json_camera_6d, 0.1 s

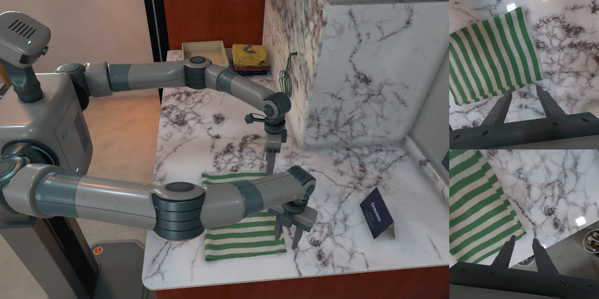R 189 279 1027, 0 75 66, 83 36 -42, 45. L 162 57 1214, 0 75 66, 9 -66 75, 66. Base. Camera 959, -1 -75 -66
{"right": {"position": [0.189, 0.279, 1.027], "rotation": [0.556, -0.551, 0.622, 0.831, 0.365, -0.420], "gripper": 0.045}, "left": {"position": [0.162, 0.057, 1.214], "rotation": [-0.996, -0.060, 0.070, 0.092, -0.660, 0.746], "gripper": 0.066}, "base": [0.000, 0.000, 0.000]}

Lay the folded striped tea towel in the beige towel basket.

{"right": {"position": [0.146, 0.267, 1.026], "rotation": [0.661, -0.498, 0.561, 0.750, 0.435, -0.497], "gripper": 0.066}, "left": {"position": [0.162, 0.069, 1.208], "rotation": [-0.998, -0.047, 0.040, 0.062, -0.661, 0.748], "gripper": 0.066}, "base": [0.000, 0.000, 0.000]}
